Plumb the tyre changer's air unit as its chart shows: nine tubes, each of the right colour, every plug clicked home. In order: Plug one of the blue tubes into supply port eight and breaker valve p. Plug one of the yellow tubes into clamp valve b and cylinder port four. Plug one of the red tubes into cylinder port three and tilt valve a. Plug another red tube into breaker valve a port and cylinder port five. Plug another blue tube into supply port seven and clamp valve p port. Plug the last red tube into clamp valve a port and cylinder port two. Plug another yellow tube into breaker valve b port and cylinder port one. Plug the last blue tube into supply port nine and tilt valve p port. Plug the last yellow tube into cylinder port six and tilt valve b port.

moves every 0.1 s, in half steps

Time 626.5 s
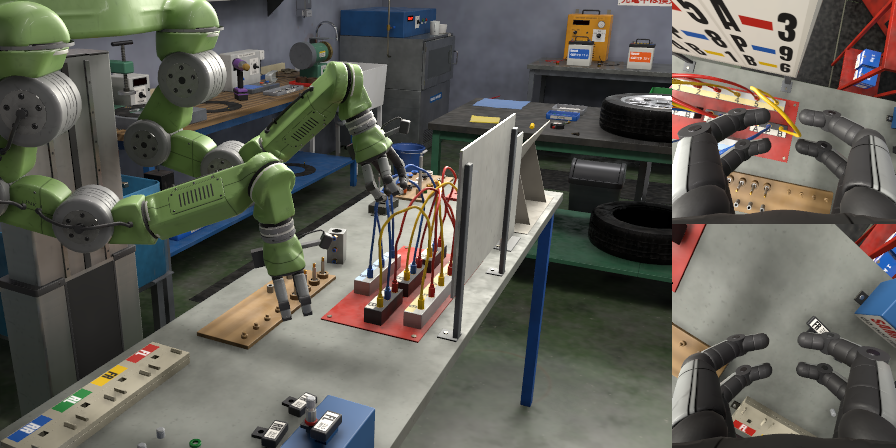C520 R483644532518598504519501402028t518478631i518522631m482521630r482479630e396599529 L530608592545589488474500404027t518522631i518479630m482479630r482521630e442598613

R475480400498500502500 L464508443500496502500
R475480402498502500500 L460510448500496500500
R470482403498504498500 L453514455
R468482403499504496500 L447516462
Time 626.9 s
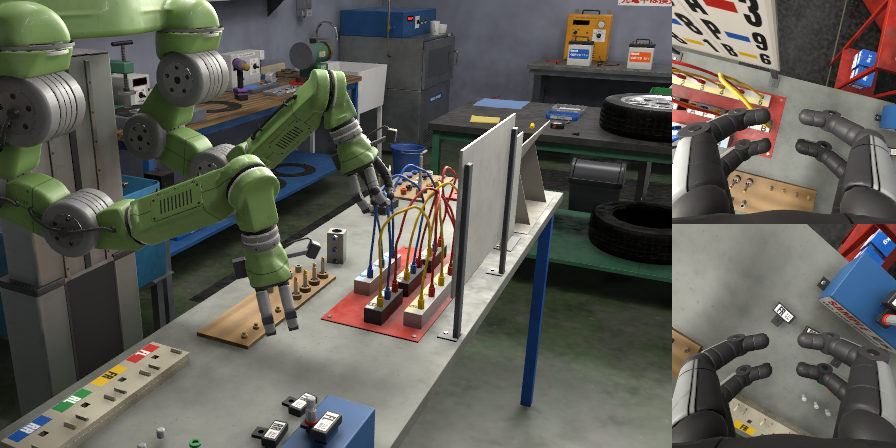C520 R478640511519598504518500402028t518478631i518522631m482521630r482479630e394599526 L522610581545589490477501403027t518522631i518479630m482479630r482521630e437600612

R466482402499504496500 L441522472498500500500
R466480404499504494500 L438524484498502500500
R466480404499504494500 L439528497498504498500
R466482404499504494500 L439528505498506498500
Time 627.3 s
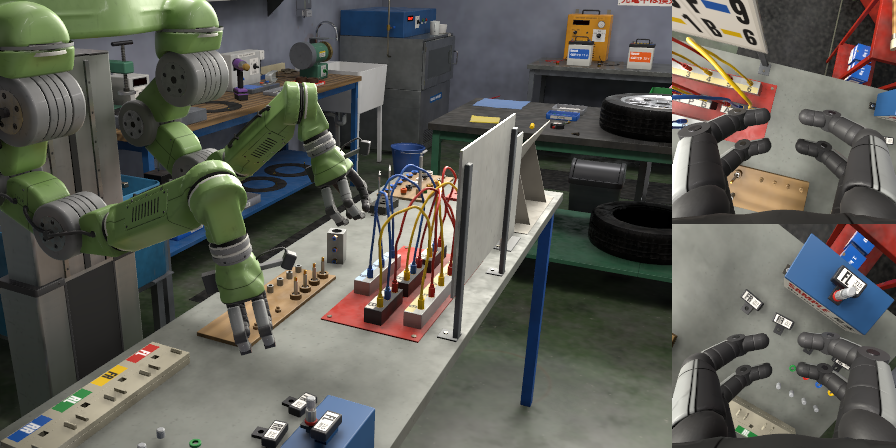C520 R472636493523597504515500401028t518478631i518522631m482521630r482479630e392599523 L511614577546588489476500403027t518522631i518479630m482479630r482521630e426603617

R466482404499506494500 L438528511500506498500
R466482404499506494500 L439528515500506498500
R466480404499506494500 L441530518498508498500
R467482409499504494500 L443528518498508498500
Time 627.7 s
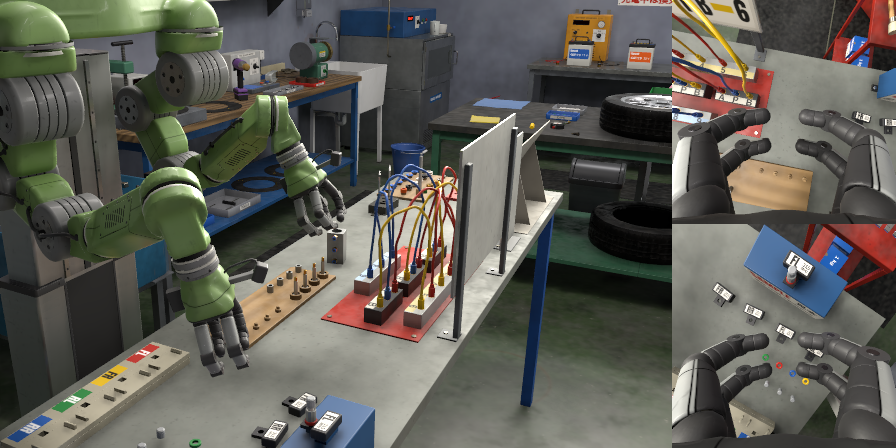C520 R464632469528596504511501401028t518478631i518522631m482521630r482479630e394598517 L497621579548587485471500404027t518522631i518479630m482479630r482521630e413607626

R473484426499504494500 L452522514500506500500
R481488447499504496500 L465516511500504500500
R490494471 L482510506
Re512548482 Le524564483
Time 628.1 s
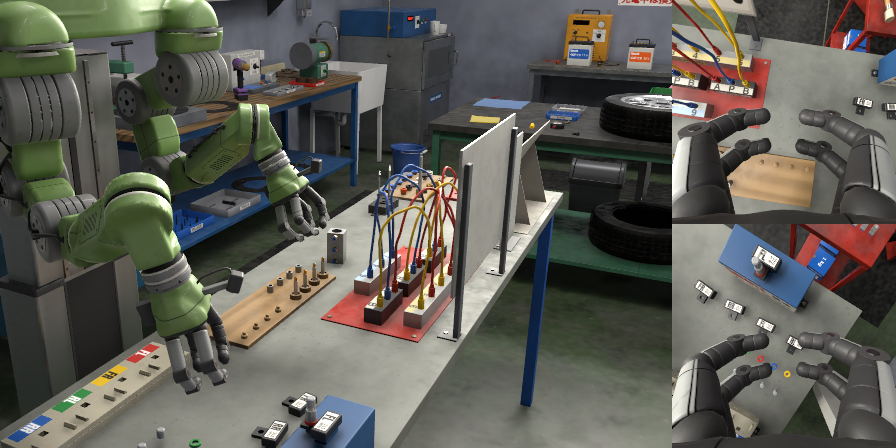C520 R460629457531595504509501400028t518478631i518522631m482521630r482479630e395596511 L490625581548586484468500405027t518522631i518479630m482479630r482521630e405608632

L500500502
hold
hold
hold
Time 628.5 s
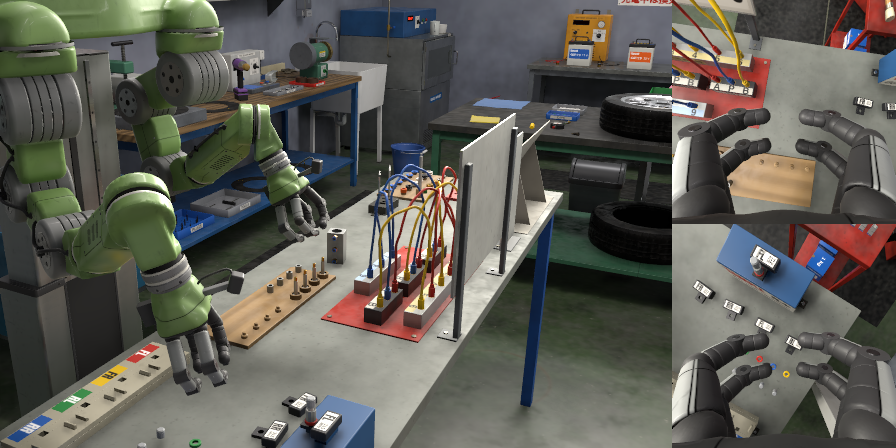C520 R460630457531595503509500400028t518478631i518522631m482521630r482479630e397602509 L490625581548586484468500405027t518522631i518479630m482479630r482521630e405608632

hold
R497498503 L497500503
R497498505
hold
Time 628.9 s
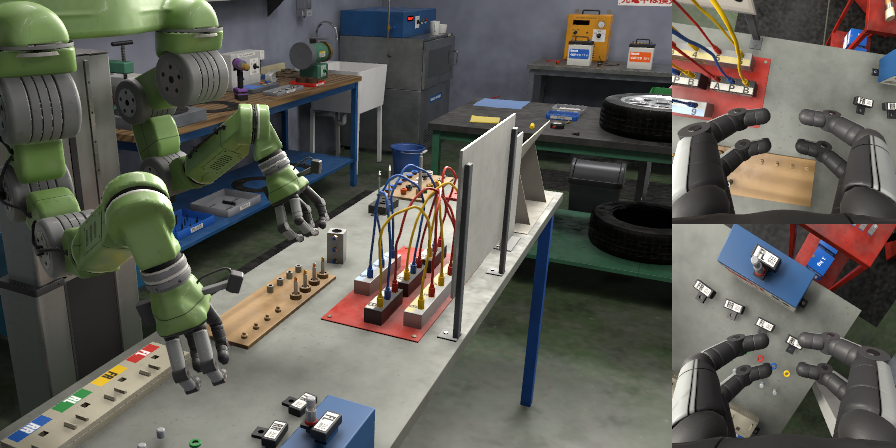C520 R460629457531595503509500400028t518478631i518522631m482521630r482479630e396602510 L489625581548586484468500405027t518522631i518479630m482479630r482521630e405608632

L500500502
hold
hold
B497500500
B489501500
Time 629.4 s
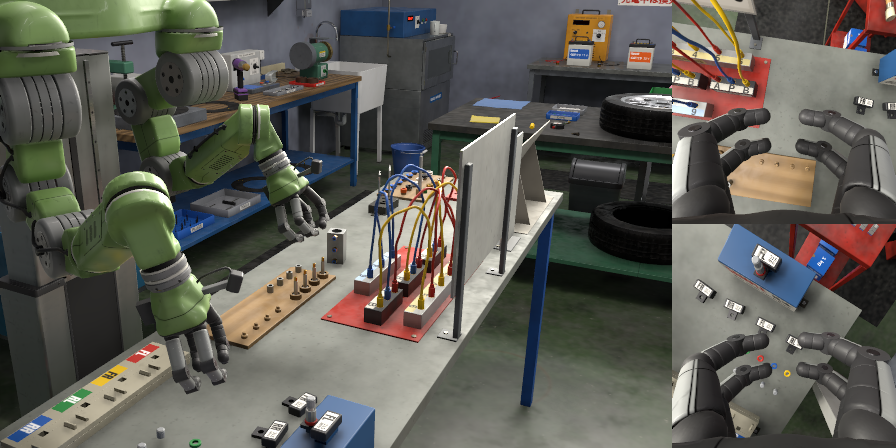C520 R460629457531595503509500400028t518478631i518522631m482521630r482479630e396602510 L490625582548586484468500405027t518522631i518479630m482479630r482521630e405608632

R498498502 B476501500
B464502500
B453502500
B445502500
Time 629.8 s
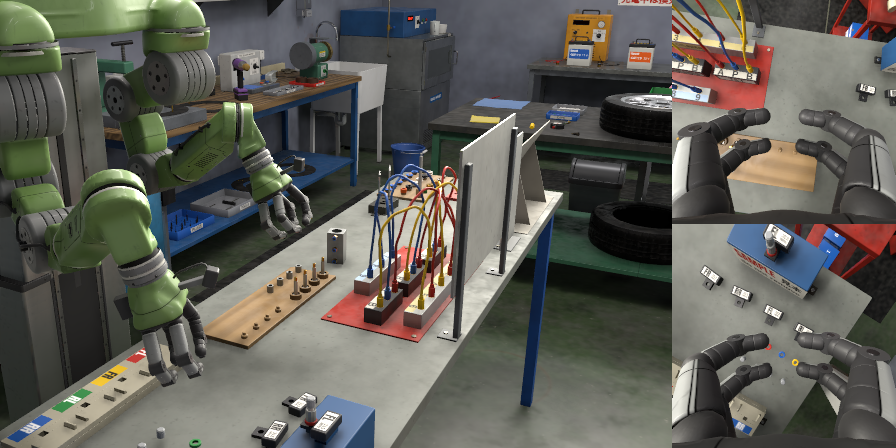C520 R448630464531595503509501400028t518478631i518522631m482521630r482479630e384602517 L478626588547587484468500405027t518522631i518479630m482479630r482521630e392608640

B440502501
B439503501
B439503500
B443503500
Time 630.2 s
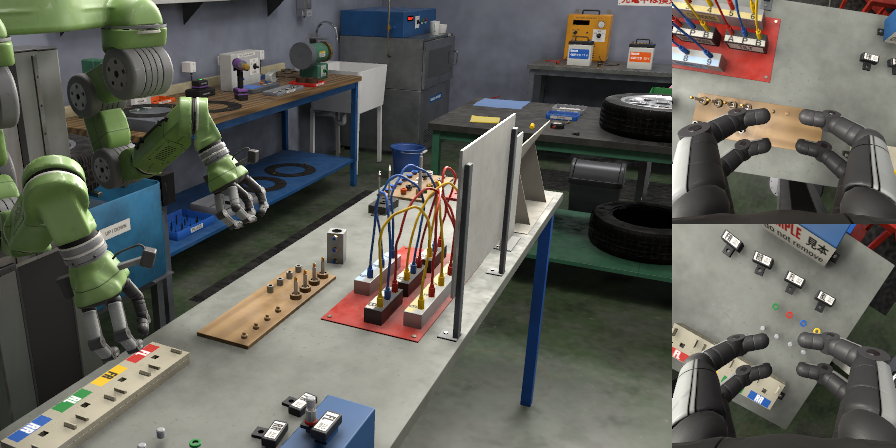C520 R425629477531595503509500400028t518478631i518522631m482521630r482479630e362602529 L454625602548586484468500405027t518522631i518479630m482479630r482521630e370608652

B449503500
B457502500
B467501500
B480501501
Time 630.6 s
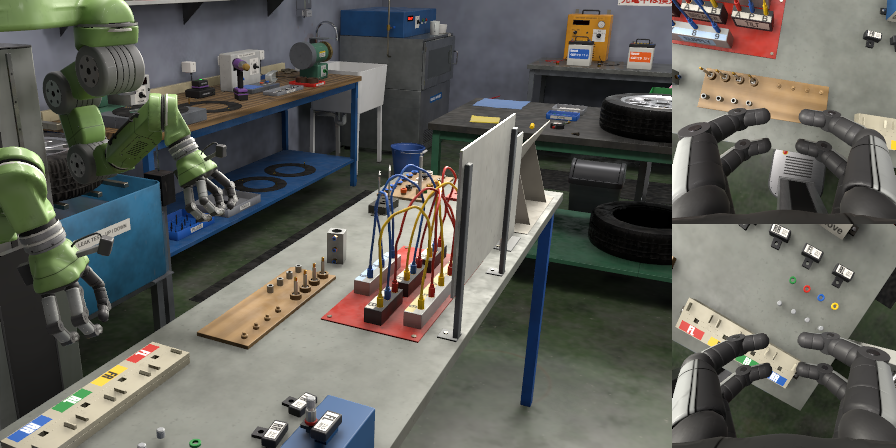C520 R409629486531595503509500400028t518478631i518522631m482521630r482479630e345602539 L438625611548586484468500405027t518522631i518479630m482479630r482521630e354608661

B492501500
hold
hold
hold
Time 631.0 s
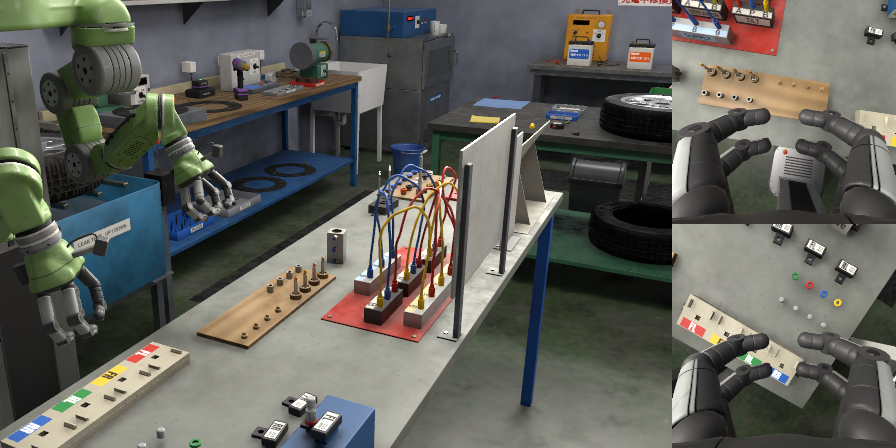C520 R408630487531595503509500400028t518478631i518522631m482521630r482479630e344602540 L437626612548586484468500405027t518522631i518479630m482479630r482521630e352608662

hold
hold
hold
hold
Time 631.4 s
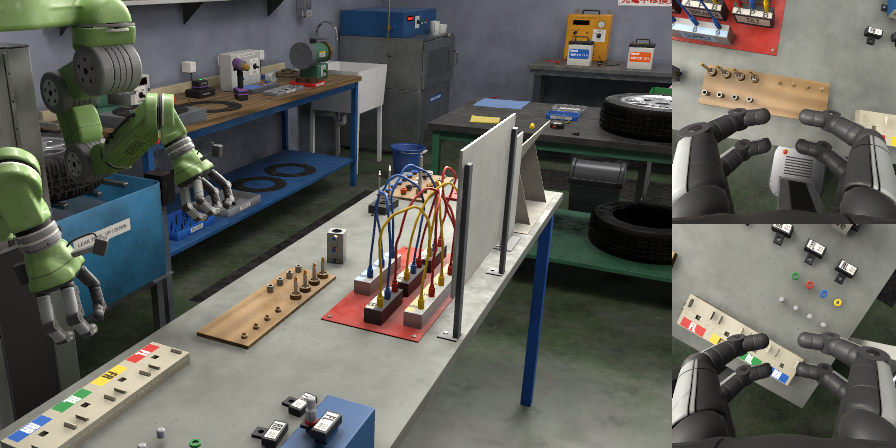C520 R407629487531595503509500400028t518478631i518522631m482521630r482479630e343602540 L436625612548586484468500405027t518522631i518479630m482479630r482521630e352608662

hold
hold
hold
hold
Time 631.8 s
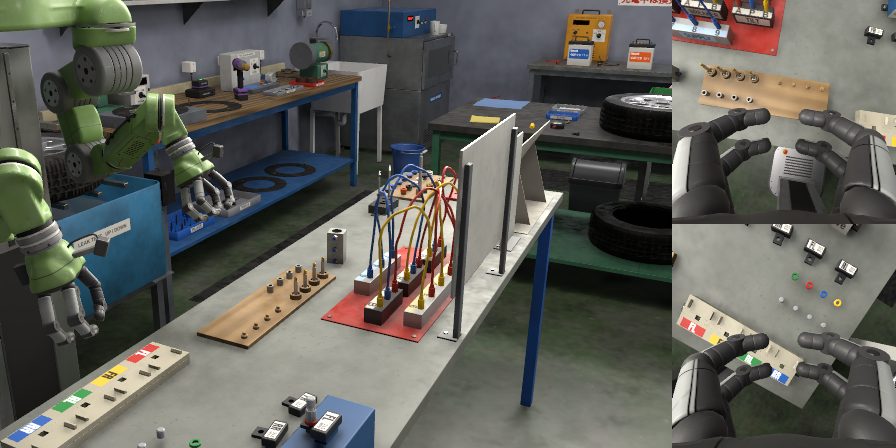C520 R407630487531595503509500400028t518478631i518522631m482521630r482479630e343602540 L437625612548586484468500405027t518522631i518479630m482479630r482521630e352608662

hold
hold
hold
hold
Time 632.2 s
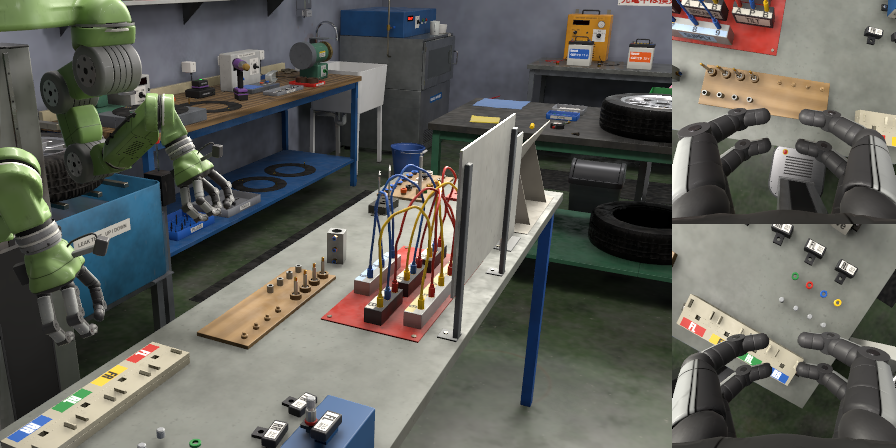C520 R407629487531595503509500400028t518478631i518522631m482521630r482479630e343602540 L436625612548586484468500405027t518522631i518479630m482479630r482521630e352608662

hold
hold
hold
hold
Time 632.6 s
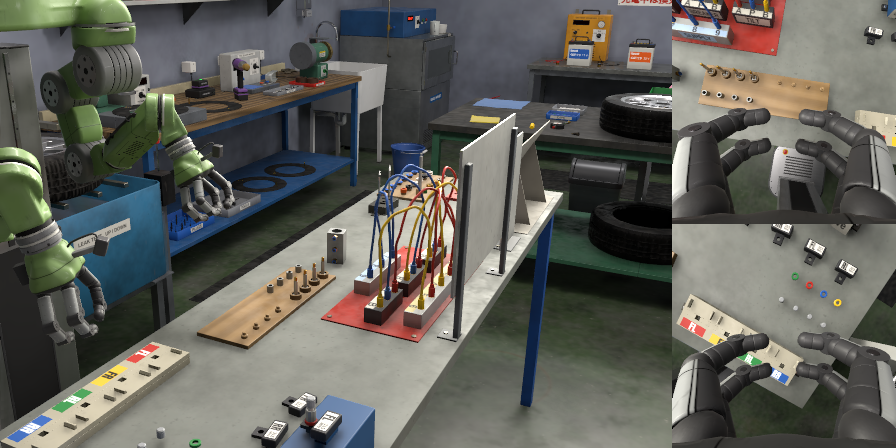C520 R407629487531595503509500400028t518478631i518522631m482521630r482479630e343602540 L436625612548586484468500405027t518522631i518479630m482479630r482521630e352608662

done
